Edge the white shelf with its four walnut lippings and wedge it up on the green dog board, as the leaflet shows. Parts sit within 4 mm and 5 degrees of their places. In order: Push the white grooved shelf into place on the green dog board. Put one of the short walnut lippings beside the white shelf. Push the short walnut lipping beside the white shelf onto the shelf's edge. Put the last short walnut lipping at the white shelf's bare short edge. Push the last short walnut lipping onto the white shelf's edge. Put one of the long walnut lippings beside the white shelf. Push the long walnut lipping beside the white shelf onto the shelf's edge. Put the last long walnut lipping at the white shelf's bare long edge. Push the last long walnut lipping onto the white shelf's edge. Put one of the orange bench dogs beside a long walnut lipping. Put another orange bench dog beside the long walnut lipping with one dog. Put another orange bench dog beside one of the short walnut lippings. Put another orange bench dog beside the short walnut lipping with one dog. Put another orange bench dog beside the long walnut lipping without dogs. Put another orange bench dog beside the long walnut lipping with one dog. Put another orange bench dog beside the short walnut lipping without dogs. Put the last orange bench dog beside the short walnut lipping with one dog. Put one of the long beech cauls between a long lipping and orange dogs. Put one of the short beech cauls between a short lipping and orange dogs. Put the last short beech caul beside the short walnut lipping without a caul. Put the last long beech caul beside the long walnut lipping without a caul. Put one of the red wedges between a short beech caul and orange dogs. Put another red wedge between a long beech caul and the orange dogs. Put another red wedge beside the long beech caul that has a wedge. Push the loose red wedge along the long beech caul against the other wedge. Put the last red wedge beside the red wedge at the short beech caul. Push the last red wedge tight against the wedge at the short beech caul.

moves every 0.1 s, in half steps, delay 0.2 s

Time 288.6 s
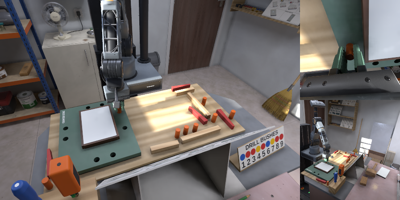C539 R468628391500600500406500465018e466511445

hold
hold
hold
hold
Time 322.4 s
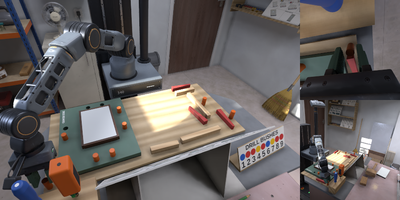C539 R424629311509596474406499465030e444552401

hold
hold
hold
hold
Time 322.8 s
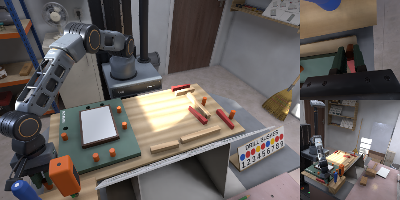C539 R424630311509596474406499465018e444553401

R500482502500500500494
R499462506
R496436522
R495426544
R490436578
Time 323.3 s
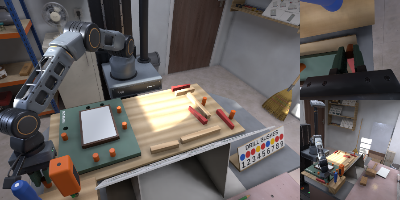C539 R424626312509596474406499465018e444550402

R485456606
R482478626
R483492630
R483502630
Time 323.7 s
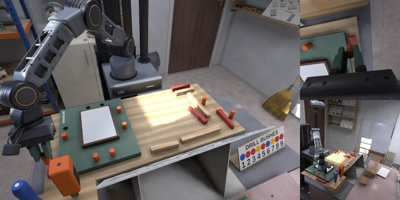C539 R422613329509596473406499465018e445529418

R482508627
R485518616
R488528594
R491536560
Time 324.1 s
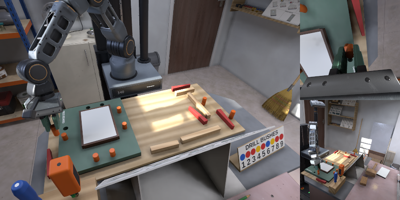C539 R418613356509596473406499465018e446518434

R494534530
R498522510
R499508504
hold
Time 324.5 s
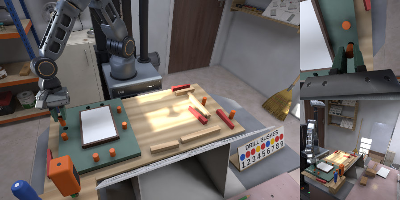C539 R417620367509596474406500465018e445517436

hold
hold
R502500499
R502506499
R502516500
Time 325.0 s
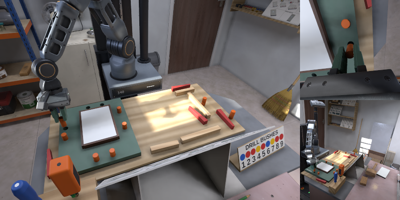C539 R416620367509596474406500465018e445517436

R500520500
R500518500
R500516500
R500518500
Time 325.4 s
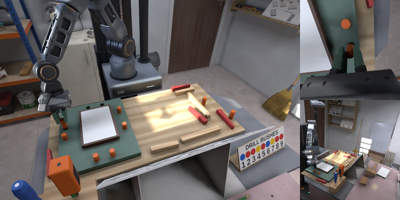C539 R417623367509596474406500465018e444518434

R500522500
R500520500
R500514500500500500514
R500506500500500500506
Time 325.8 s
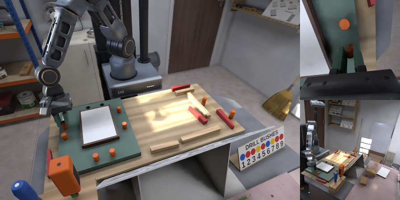C539 R417627367509596474406500465018e443520432

hold
hold
hold
hold
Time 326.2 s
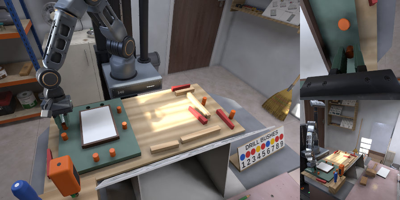C539 R417629367509596474406500465028e443520432

hold
hold
R500482500
R502462500
R510452501
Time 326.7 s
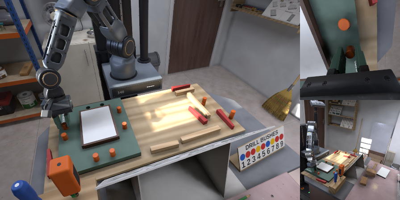C539 R417629367509596474406500465024e443520432

R526454503
R558462507502500500500
R590470513504500501506
R614480513506500501500
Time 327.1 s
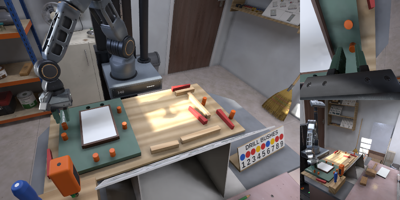C539 R420619367509596474406499465024e449515438

R627486514506500501500
R632492515506500501500
R634494518506500501500
R632498517506500501500
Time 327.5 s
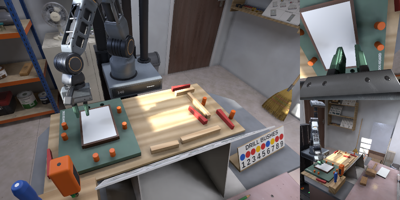C539 R445615370507597478406499465027e459511445

R632498517506500500500
R634500516506500500500
R634500516506500500500
R636500516506500501500
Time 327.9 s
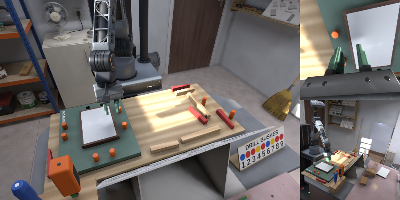C539 R469614373506598481406499465030e465510448

R634500516506500501500
R634502516506498500500
R634502516506498500500
R634500516508500500500
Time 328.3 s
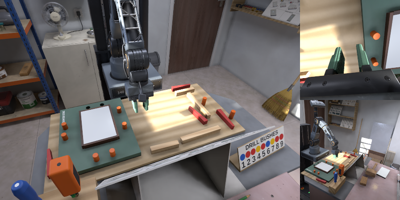C539 R497614376504599485406498465030e473511447

R634500516508500502500
R634502516506500501500
R636502516506500500500
R634502516506500500500
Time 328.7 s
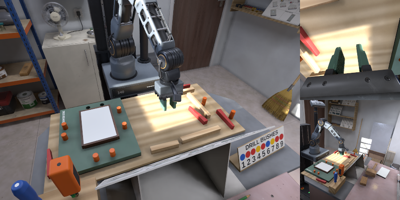C539 R528614380502599490406499465030e487516441

R635502514506500500500
R634504516506500501500
R634508516506500501500
R634512516506500501500
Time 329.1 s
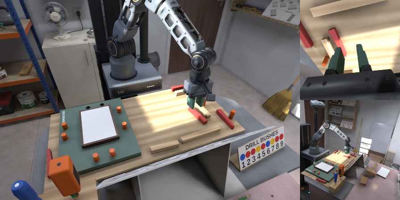C539 R556614383502600494406499465030e502524437

R630516515506500500500
R620524514506500500500
R602532512
R568536507
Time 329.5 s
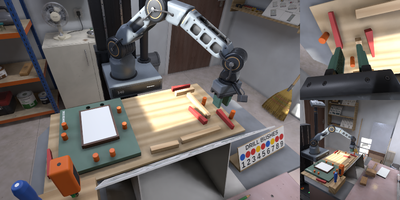C539 R583617387500600498406499466030e518541433

R536534503502500499500
R515520500
hold
hold
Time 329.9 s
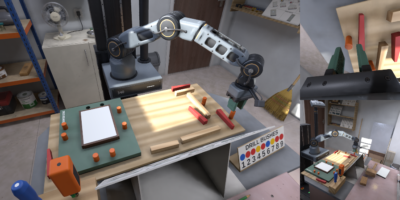C539 R595623389499600499406499466030e525551432

R498502500
hold
R500502500
R500516500
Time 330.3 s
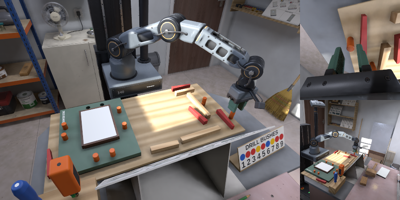C539 R595624388500600500406500466030e525552432

R498532500500498500500
R498534501
R500524502500500500483
R500514500
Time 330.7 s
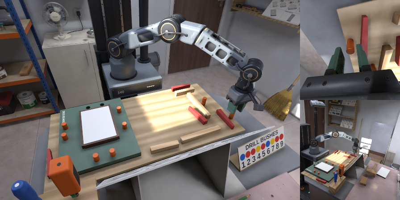C539 R595628388500600500406500465030e526553431

hold
hold
R500500500
hold
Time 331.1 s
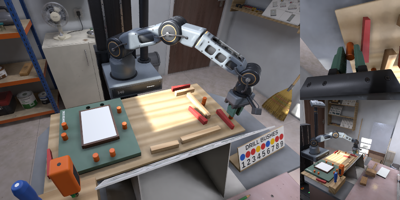C539 R595631388500600500406500465019e526554431

R500500500500500500494
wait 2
R498482501
R491462502
R471440501
R444430502
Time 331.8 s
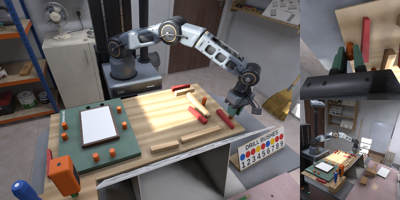C539 R595629389500600500406500465018e525552432

R414432505
R391446507
R379464506
R372476506
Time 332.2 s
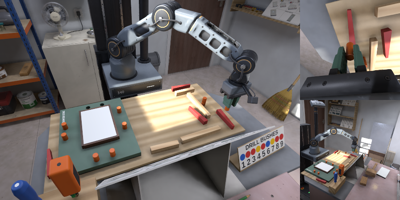C539 R582615389501600499406500465018e513534435

R370486508
R370492508
R370496508
R370498506
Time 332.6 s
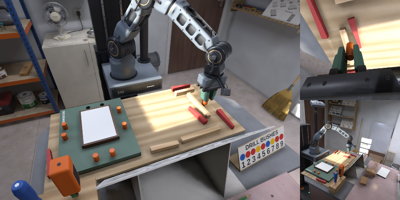C539 R559611390501600500406501465018e500522439

R369500505
R368500507
R370500508500500502500
R370500506
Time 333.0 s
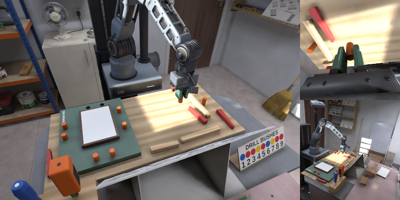C539 R532610392501600500406501465018e485513446

R370500506
R370500506
R370500508
R370500508
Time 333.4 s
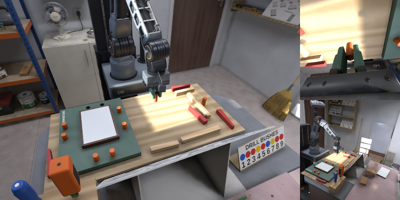C539 R502610394501600500406501465018e470508456

R370502506
R370502506
R369504505
R369506505
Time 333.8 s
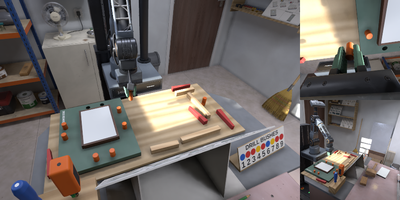C539 R475610395501600500406501465018e465508463

R370514506
R372520506
R385530506
R404538504
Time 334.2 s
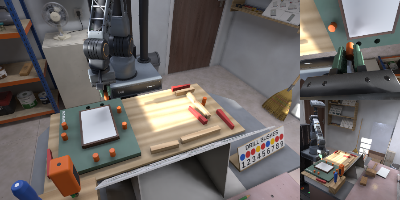C539 R448612397501600500406501465018e462508460

R439540503
R471534501
R490520499
R496508499
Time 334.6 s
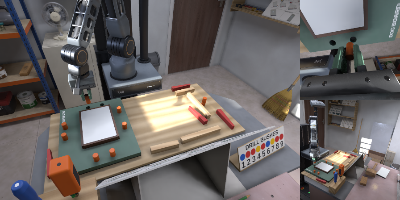C539 R431619398500600500406500465018e457509452

hold
hold
R500510500
R500520500
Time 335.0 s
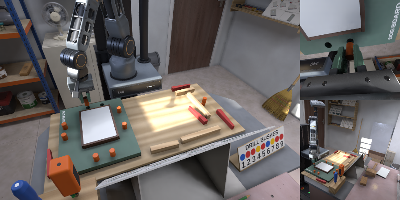C539 R431621398500600500406500465018e456510451

R500522500
R500516500
R500516500
R500520500
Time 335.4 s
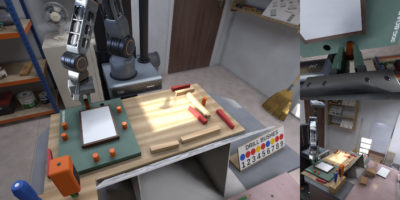C539 R431625398500600500406500465018e455510449

R500520500
R500518500500500500514
R500510500500500500506
hold
